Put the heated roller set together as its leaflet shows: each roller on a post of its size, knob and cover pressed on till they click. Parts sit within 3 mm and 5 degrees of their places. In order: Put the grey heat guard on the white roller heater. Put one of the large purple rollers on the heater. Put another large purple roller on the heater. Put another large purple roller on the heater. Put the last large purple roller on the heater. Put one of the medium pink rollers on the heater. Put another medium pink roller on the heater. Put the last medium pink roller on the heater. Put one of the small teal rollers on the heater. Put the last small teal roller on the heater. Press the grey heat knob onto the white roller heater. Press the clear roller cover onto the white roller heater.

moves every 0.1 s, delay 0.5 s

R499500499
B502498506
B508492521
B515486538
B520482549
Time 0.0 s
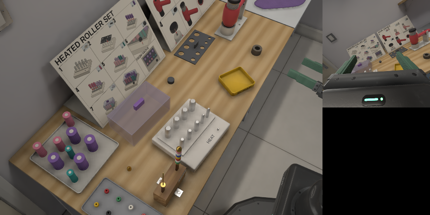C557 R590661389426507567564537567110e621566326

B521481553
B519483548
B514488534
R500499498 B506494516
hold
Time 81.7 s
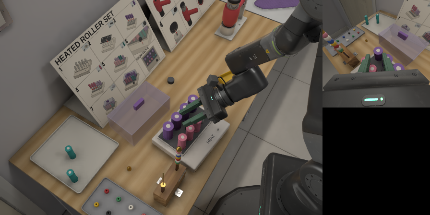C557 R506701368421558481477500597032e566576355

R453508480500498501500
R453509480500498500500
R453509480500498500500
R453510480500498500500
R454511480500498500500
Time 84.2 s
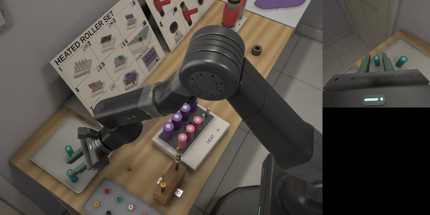C557 R427716335424559471465500594032e519601336

R496514498
R498510499
R500504500
hold
hold
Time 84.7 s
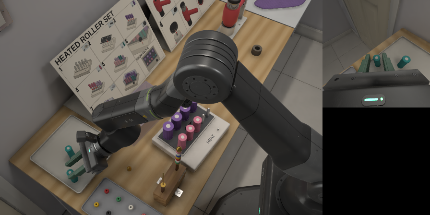C557 R424721334424559471465500594032e515605337

R501499500500500500468
hold
hold
hold
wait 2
R501498500
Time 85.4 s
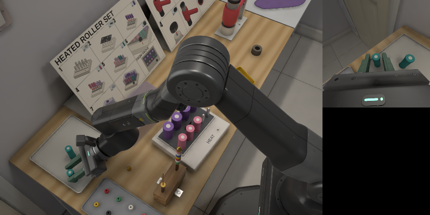C557 R424724334424559471465500594032e514607337

R501490500
R505481502
R520475508
R536473515
R544474519500499500500
R545476520
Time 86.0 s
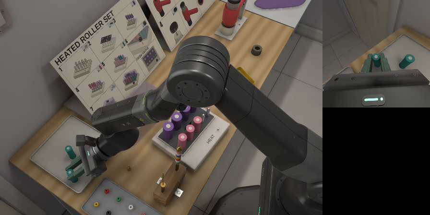C557 R424724334424559471465500594020e514606337

R546479520500499500500
R547480520
R547481521
R547482521
R548483520500499500500
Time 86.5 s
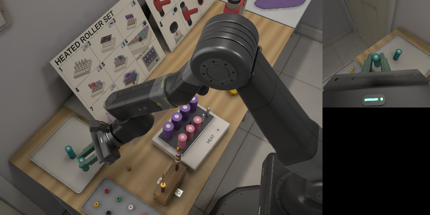C557 R439710341424559471464500593020e529592341

R548484520
R548485521
R549486521
R549487521
R549489522
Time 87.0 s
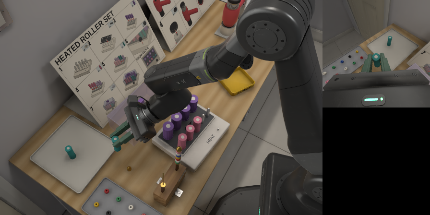C557 R465699353424558471464500593020e548580345

R549491522500499500500
R550493521
R550496521
R549502522
R546511521500499499500
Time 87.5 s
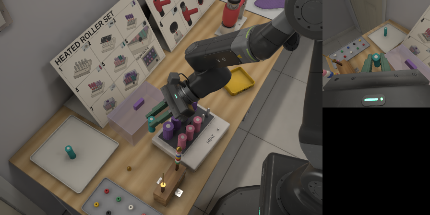C557 R489692363424558470463500593020e563574347

R541520518
R526523511
R511521504
R503512500
hold
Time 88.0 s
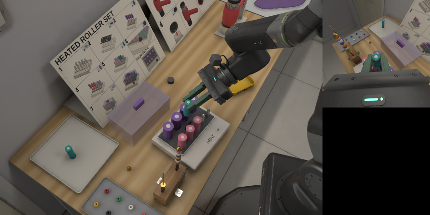C557 R519690377424558470463500593020e578573354

R501500499
hold
R500500500
hold
R499500499
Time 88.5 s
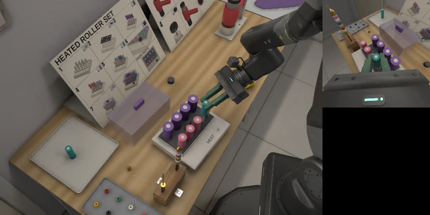C557 R529699381425558469462500593020e579577364

R498500498
hold
hold
hold
R500505499
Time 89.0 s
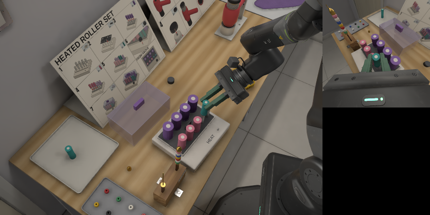C557 R529699382425559469462500593020e579578364

R500510499
R500513499
R500516499
R500520499
R500523499
R500519499
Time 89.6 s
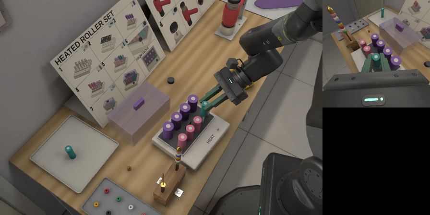C557 R529701381425559469462500593020e578578365

R500512499
R500505499
hold
R499501499
hold
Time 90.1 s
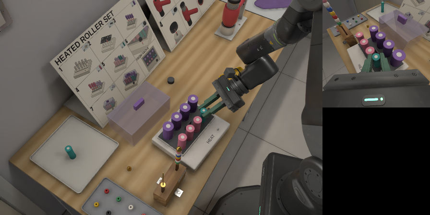C557 R529713381425559469462501593020e575587376

R499501499501500500515
R499501499501500500506
hold
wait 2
R501499499500500500500
R501498499
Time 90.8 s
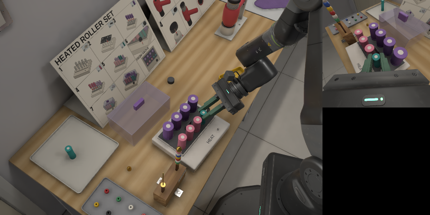C557 R529714381425558469462500593020e574588378

R500491499
R498482498
R489475496
R478472494500501500500
R465479490
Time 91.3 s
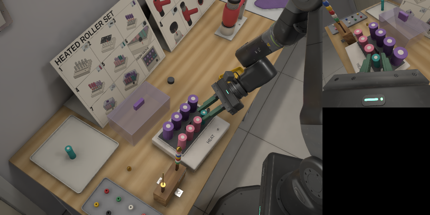C557 R529714381425558469462500593026e574588378

R455489488500501500500
R451497488500502500500
R451500487500502501503
R452502487500502501500
R452504487500502500505
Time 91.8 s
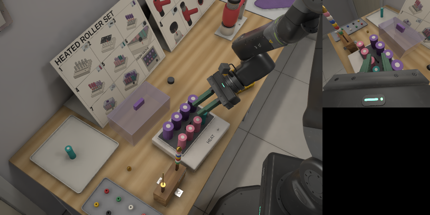C557 R521703380425559470463500593026e574580367

R452504487500502500500
R452505487500502501503
R452506488500502501500
R452507488500502500500
R452507488500502500500
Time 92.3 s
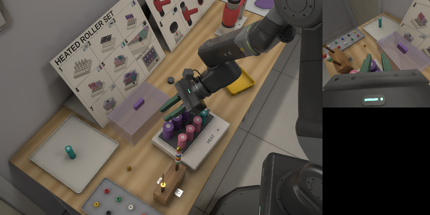C557 R494702373424558472466500594026e561580359

R453507488500502500500
R453508488501502500500
R453509487501502501500
R453510487500502501500
R453510489500502500500
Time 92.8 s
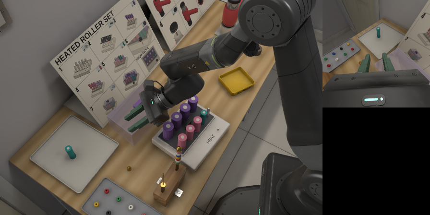C557 R467705366423558474469501595033e546586354

R454510489500502500500
R457511489500502501500
R468510492501502501500
R481508496501502500500
R492504498
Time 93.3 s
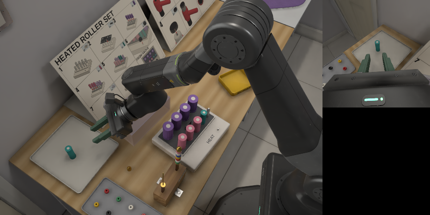C557 R437711359422558477472500596033e527597348

hold
hold
hold
hold
R501499500
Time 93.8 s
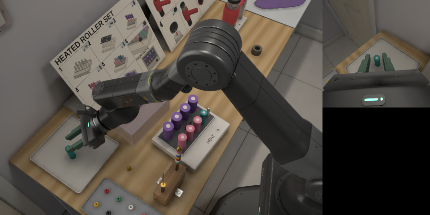C557 R422716355421558479474500597033e519604344

R502499500
hold
R501499500
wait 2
R499503499
R497508499
R495513498
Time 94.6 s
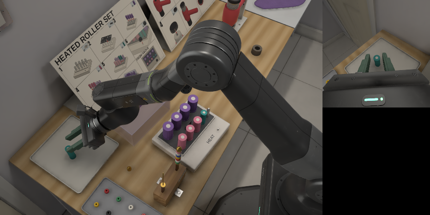C557 R422716355421558480475500597033e518604344

R494516497
R495514498
R497509499
R500504499
hold
hold
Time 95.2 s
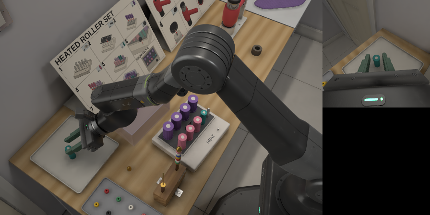C557 R420720355421558480475500597033e516607345

R501499499500500500467
hold
hold
hold
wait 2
R501498500
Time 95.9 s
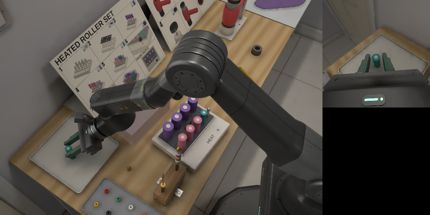C557 R419724354421558480475500597033e514611345

R501491500
R504483501
R519476505500499500500
R534474509500498500500
R543475512500498500500
R545478512500497500500
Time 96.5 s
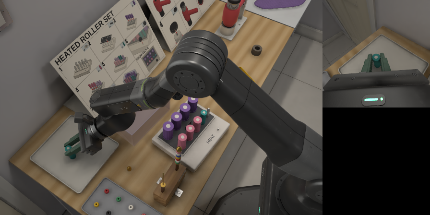C557 R419724354421558480475500597020e514611345

R546480513
R547481513499498500500
R547482513500497500500
R547483513500497500500
R548484513500497500500
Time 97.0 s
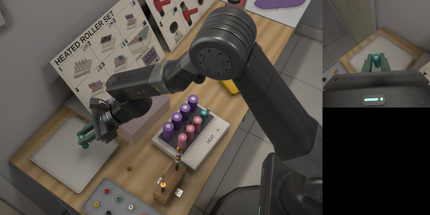C557 R434711359422558478472500596020e524599347

R548484513
R548485513500498500500
R549486513500497499500
R549487513500497499500
R549488513500498500500
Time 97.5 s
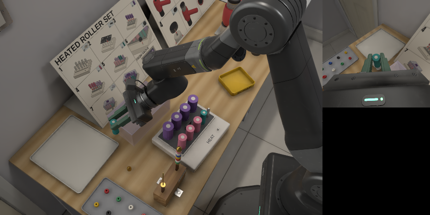C557 R460701366422558474468500595020e542587351

R549489514500498500500
R549491514500497500500
R549493514500497500500
R550495513500497500500
R550498514500497499500
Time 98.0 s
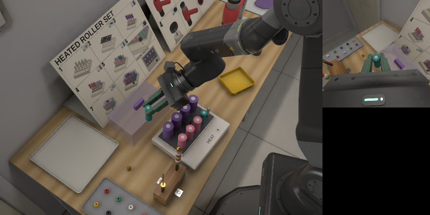C557 R489692375424558471464500593020e562577353

R549503514500497499500
R546512512500497500500
R540521510500498500500
R525522506
R511519502500499499500
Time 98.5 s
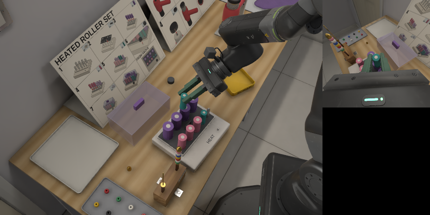C557 R517689383425558467460500592020e576574356

R503511500
hold
hold
R500500499
R500501499
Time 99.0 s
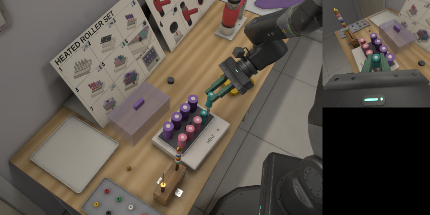C557 R534698387426558465457500590020e581579368

R500505499
R499509499
R499513499
R500516499
R500520499
R500523499
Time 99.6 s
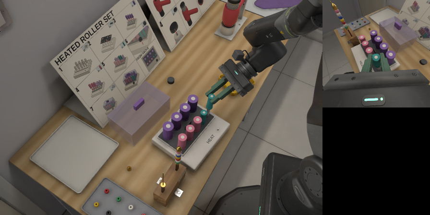C557 R534700387427558465457500590020e580580369

R500519499
R501512499
R501505499
R500501499
hold
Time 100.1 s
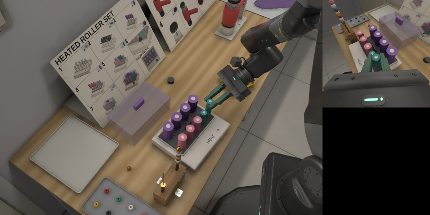C557 R534708387427558464457500590020e578585376

hold
R500500499500500500514
R500500499500500500506
hold
hold
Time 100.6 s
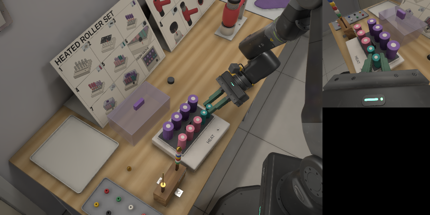C557 R534714387427558464457500590020e577589381

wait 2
R500495499
R500486499
R499475501501501500500
R497465504501503500500
R492469512500507500500
R485485523500513500500
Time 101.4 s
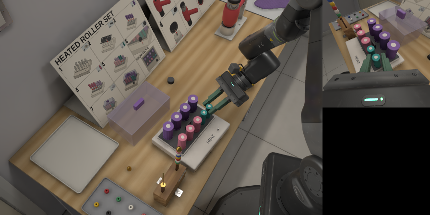C557 R534714387427558464457501590026e577589381

R481499531500517500507
R479505534500518500500
R479508535500518499513
R479511535500518499500
R479513535501518500518
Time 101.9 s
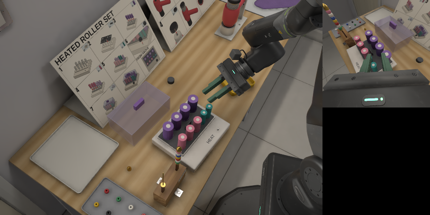C557 R530700393423558474467500595026e580580369

R480516535501518500500
R481519535500518499500
R481521535500519499500
R482526532501519499500
R485532529501518499500
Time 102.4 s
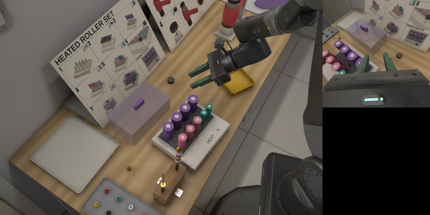C557 R519704411419559497497501600044e577583372

R489531522500514500500
R495526512500508500500
R499516504501504500500
R500506500
R501501499
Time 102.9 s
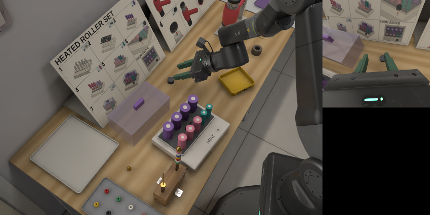C557 R509717430424560525531500595044e569592381

hold
hold
hold
R500499499
R500499498
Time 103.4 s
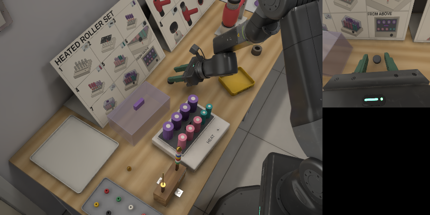C557 R506726436428560533542500591044e564601389

hold
R500499498
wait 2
R499503500
R497507501
R494513502
R493516502
R495514501
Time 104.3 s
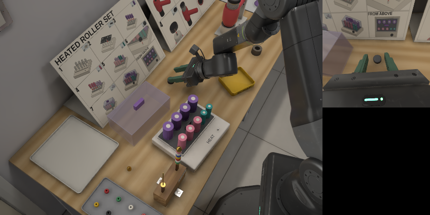C557 R506726435428560533542500591044e564602389

R498509500
R499504500
hold
hold
R501499499500500500460
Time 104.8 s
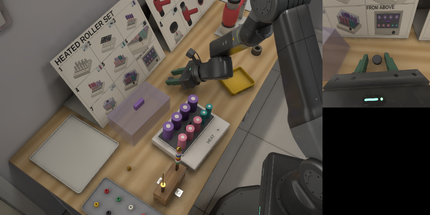C557 R503734436428560533542500591044e562608393

R501499499500500500460
R501499499500500500460
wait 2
R500499499500500500473
R500498499
R501490499
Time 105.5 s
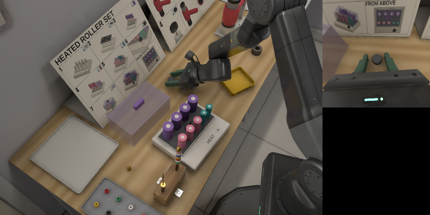C557 R503735437428560533542500591044e561609393

R502481497
R507470489
R513463480
R518462472500499500500
R521466467
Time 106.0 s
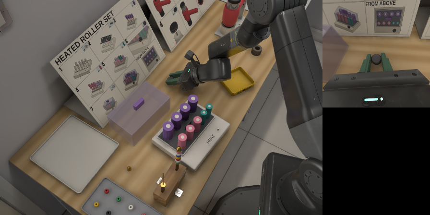C557 R503734437428561533542500591027e561609393

R523470464500499500500
R524474462500499500500
R525477461500498500500
R526479460
R526483459
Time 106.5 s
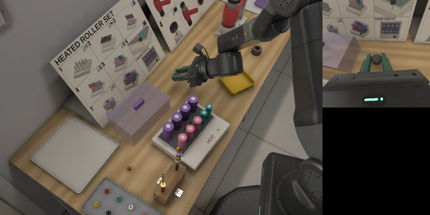C557 R510715425428561533541500591027e569590379

R527487458500499500500
R527493457500498500500
R528500457
R526512459500498500500
R523523463
